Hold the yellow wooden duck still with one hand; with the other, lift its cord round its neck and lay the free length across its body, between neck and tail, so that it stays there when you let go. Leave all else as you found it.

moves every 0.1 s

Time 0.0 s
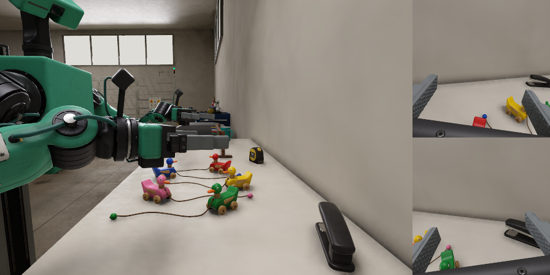C508 R500517358590506544544496410110e378534280 L500514489586507450451496413110e398538587

R499499500 L499499500
R499497500 L499498500
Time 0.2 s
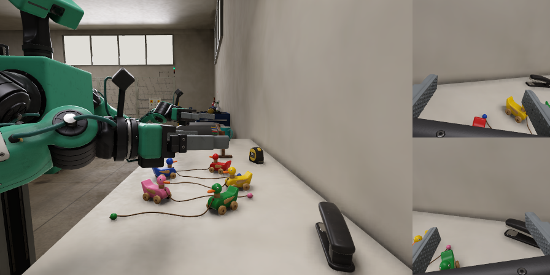C508 R500517358590507544544496410110e378534280 L500514489586507450451496413110e398538587

R499494500e501495500 L499494501e500495500
R499489500e500490500 L499489501e500489500
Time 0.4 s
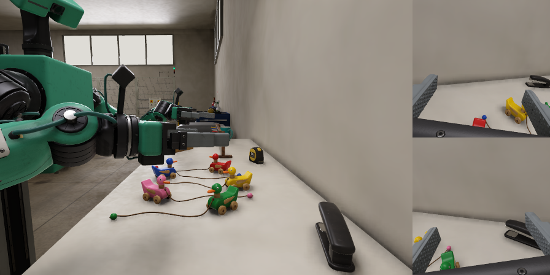C508 R500516358590507544544496410110e378533280 L500513489586507450451496413110e398537587

R498484500e500484500 L499484500e500484500
R498479500e501480500 L499480500e501481500
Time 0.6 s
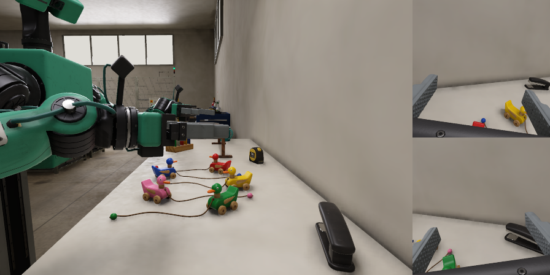C508 R500512358590506544544496410110e378530280 L500509489586507450451496413110e398533587

R499475500e502477499 L499475500e502478500
R499474500e503476499 L499473501e502477500
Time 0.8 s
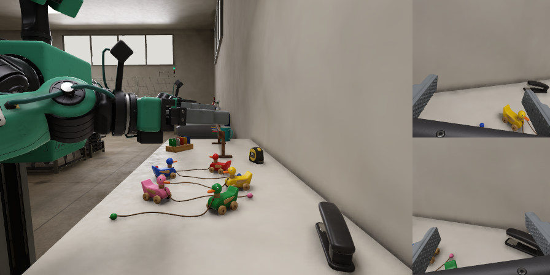C508 R500506358590506544544496410110e378525280 L500503489586507450451496413110e398529587

R499475500e502477499 L498475500e501477500
R499477500e501478500 L498478500e500478500
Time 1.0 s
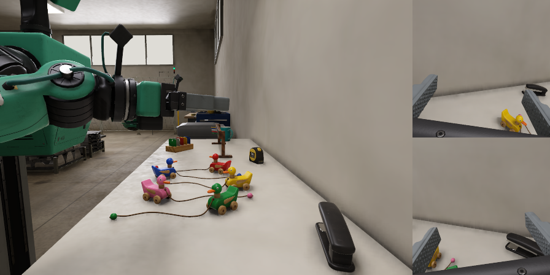C508 R500501358590507544544496410110e378520280 L500498489587507450451496413110e398523587

R499477500e501477500 L499477500e501478500
R499477500e501478500 L499476501e501478500
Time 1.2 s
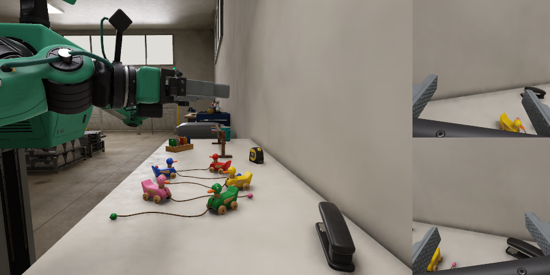C508 R500496358590507544544496410110e378515280 L500493489586507450451496413110e398519587

R498478501e501479500 L499478500e500479500
R498479501e501479500 L499479500e500479500
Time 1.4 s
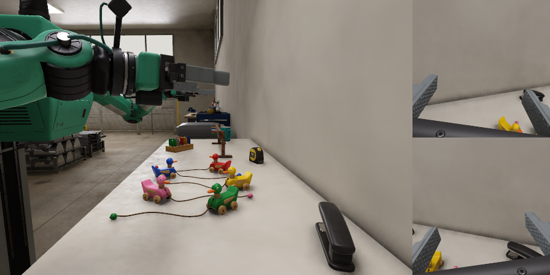C508 R500492358590507543544496410110e378510280 L500489489586507450451496413110e398514587

R499478500e501478500 L499478500e501479500
R499477500e501478500 L499477501e500479500
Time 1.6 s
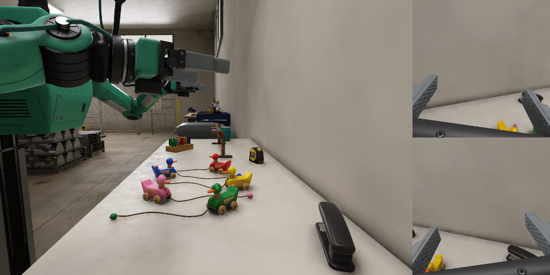C508 R500487358590507544544496410110e378506280 L500484489586507450451496413110e398509587

R499477500e501478500 L499477500e500479500
R498478500e501478500 L498478500e500479500
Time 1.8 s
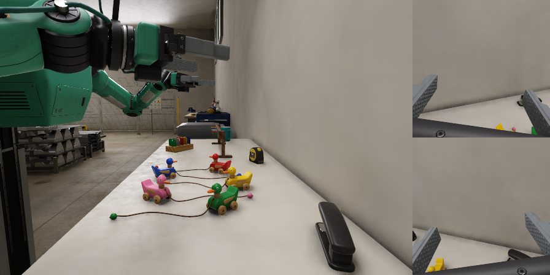C508 R500482358590507544544496410110e378501280 L500479489586507450451496413110e398505587

R499478500e501479500 L498478500e500479500
R499477500e501478500 L499478501e500478500
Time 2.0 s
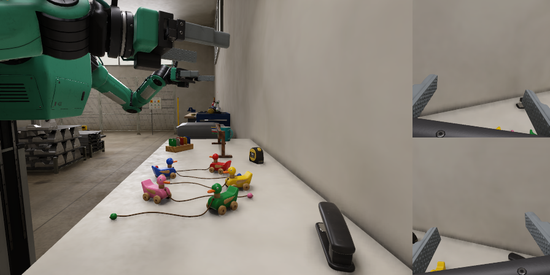C508 R500477358590506544544496410110e378496280 L500475489587507450451496413110e398500587

R499477500e501477500 L499477500e500478500
R498477500e501477500 L499477500e501478500
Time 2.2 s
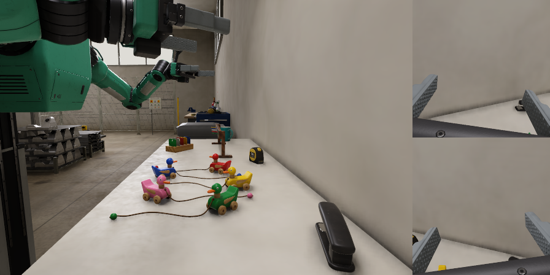C508 R500473358590507544544496410110e378491280 L500470489586507450451496413110e398495587

R498478500e501479500 L498478500e501479500
R499479500e501480500 L499480501e500481500
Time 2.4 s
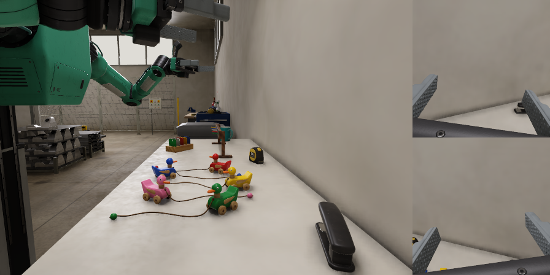C508 R500468358590507544544496410110e378487280 L500465489587507450451496413110e398490587

R499480500e501481500 L499481501e499481499
R499483500e499482501 L499483500e499482499
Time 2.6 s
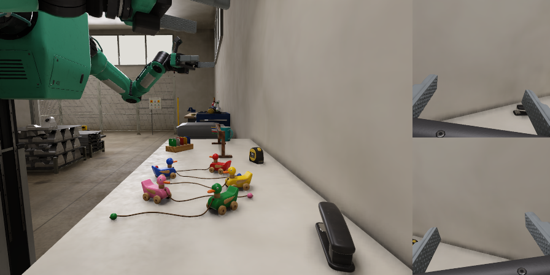C508 R500464358590507544544496410110e378482280 L500462489586507450451496413110e398486587

R498488500e499487501 L498488500e499487499
Re500493501 L498494500e499494499
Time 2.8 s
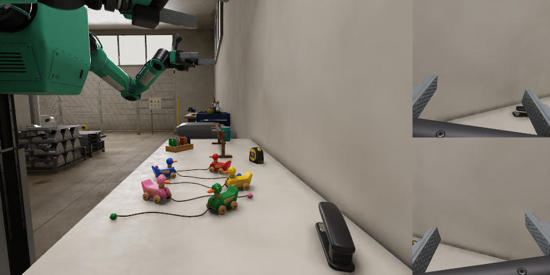C508 R500462358590507543544496410110e378479280 L500460489586507450451496413110e398483587

hold
R499498501
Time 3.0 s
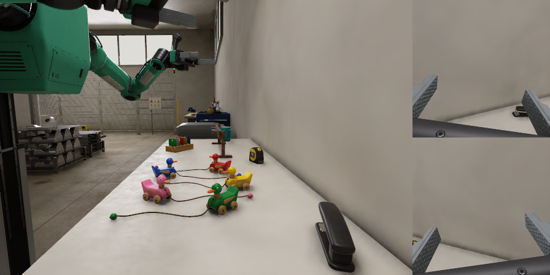C508 R500462358590507543544496410110e377479280 L500460489586507450451496413110e397483586

hold
hold
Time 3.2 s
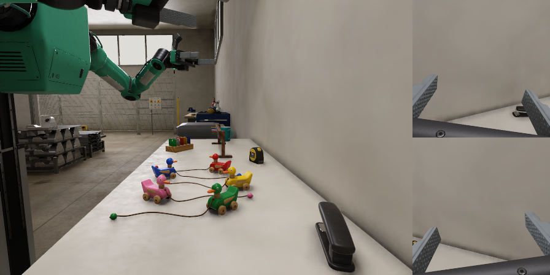C508 R500462358590507543544496410110e378479280 L500460489586507450451496413110e398483586

R498499500 L499499500
R498506503 L500504498499501499500
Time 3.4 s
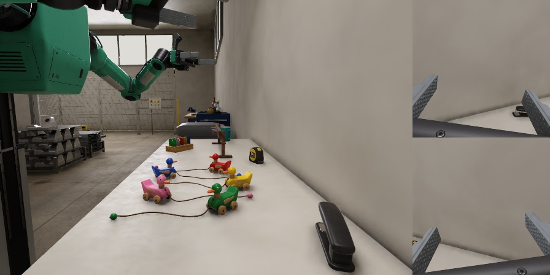C508 R500463358590507543544496410110e377479280 L500460489586507450450496413110e398483586

R498515508499499502500 L501511495498503499500
R497526514498498504500 L504519492497505499500
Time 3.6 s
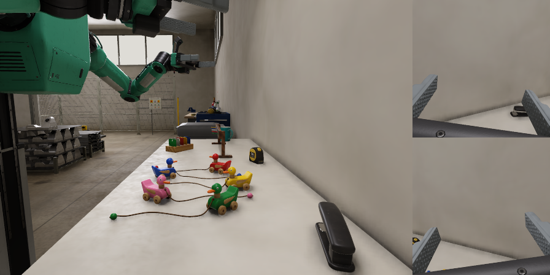C508 R500467360589509544545496411110e378480281 L501463488585506448448494415110e397485586

R496535518497498505500 L506526489497507498500
R495540522496498506500e508519507 L508532486497508498500
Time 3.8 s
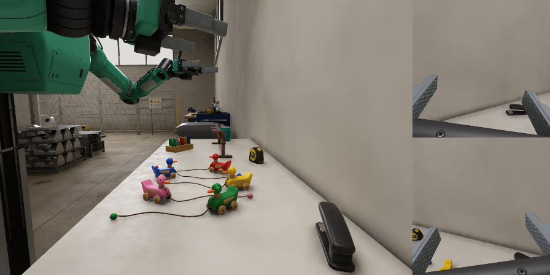C508 R499476365588513545546496411110e379483282 L502470485582503443443493418110e397488584

R493542524496498507500e509519508 L509534485497509499500
R491543526496498507500e510517507 L510535484497510499500
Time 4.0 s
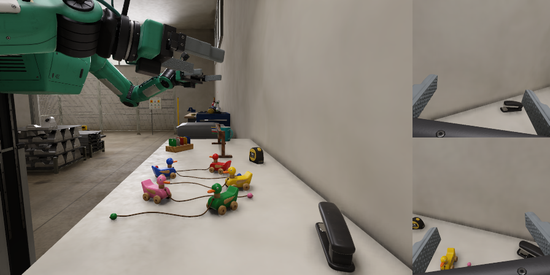C508 R498485370587519546547496412110e381487284 L505477481578501437438492422110e398491582

R490543527495497508487e512516508 L510536484498510500491
R488543529494497510500 L511537482498510501500
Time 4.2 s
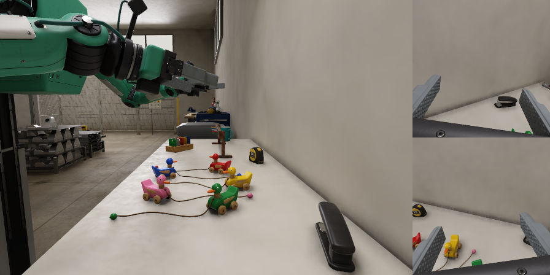C508 R496494376585526547549495413097e383492286 L507485478573500432432491427101e401492581

R485543530494497511489 L512538481499510502490
R482543531494497512500e516520512 L512540479500510503500
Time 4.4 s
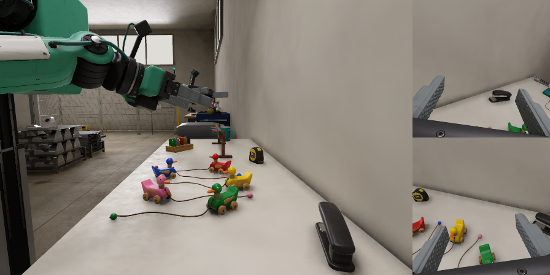C508 R493504383581535547551496414086e386496288 L511494473568501426427489433092e406491579

R480542532493497513488e516523515 L512539479501510504492
R478540534492496513500e518525519 L512539478502510506500
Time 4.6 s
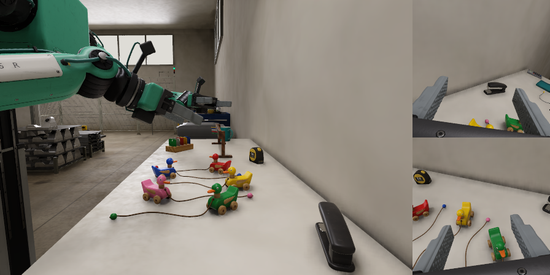C508 R489513390576545546553496415074e389501292 L513503469562503422422487438084e413489578

R477538535492495513489e518527522 L512539477503511507492
R476537536492495513500 L513539476504512507500
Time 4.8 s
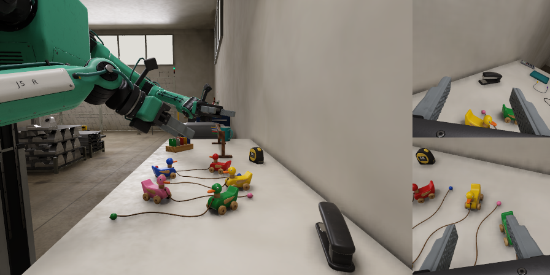C508 R485522398570555546556496418063e392507296 L516512464555508417418484445076e421485575

R475535537492495513488 L514537477506512508491
R474533538492495513500e528522526 L513536478507512509500
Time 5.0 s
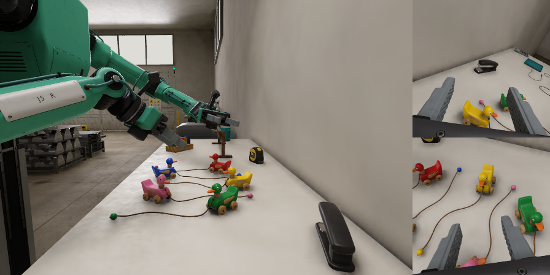C508 R479530406563564544560497420051e396514303 L520520459546515413415481451067e432480570

R474531537492495513489e528521528 L513535479507512510492
R475529536492495512500e522525535 L513533480508511510500
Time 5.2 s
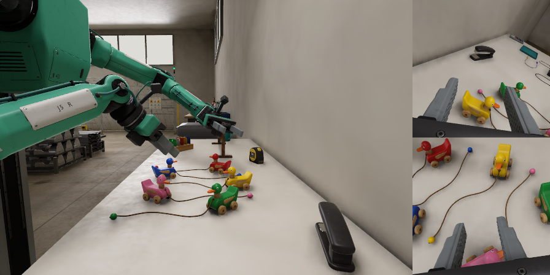C508 R474536414555572542562498422040e402518308 L523527454537522410412477458059e442475564

R475527536492495512495e517528541 L512531480509511510497
R475525536492496511500 L511529481509511510500
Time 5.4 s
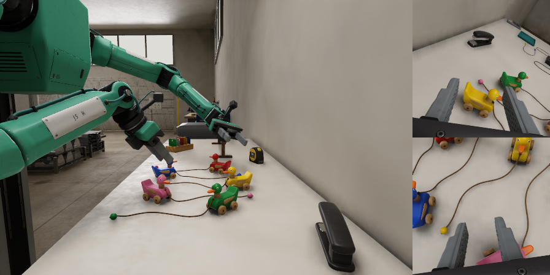C508 R469542422547579539565499424035e405524317 L526534450528530409411473464056e451470556

R476524535492496510500e521518538 L511526481509510509500
R478523532492496509500e525511532 L510524483508509508500
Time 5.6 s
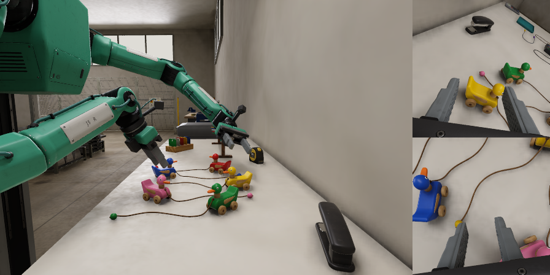C508 R465548429541584536567499426035e409529325 L529540446519537409410469469056e458466546

R480520528493497509500e519509530 L508522485508508508500
R484515521495498507500e510509525 L505516488506506506500
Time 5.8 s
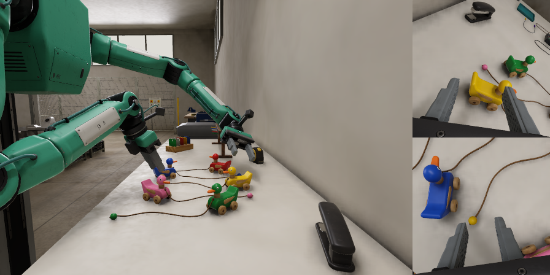C508 R461552435535588532569500427035e413531332 L531544443511543410410465473056e463465537

R488510514497498504500 L502509492504504503500
R493505507 L500504497
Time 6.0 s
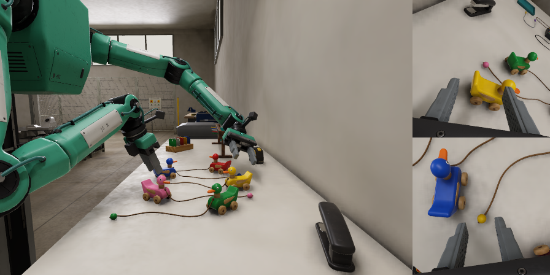C508 R459554438532589531570500428035e414532335 L531546442508545411410464474056e465465532

hold
L499499500501500500500
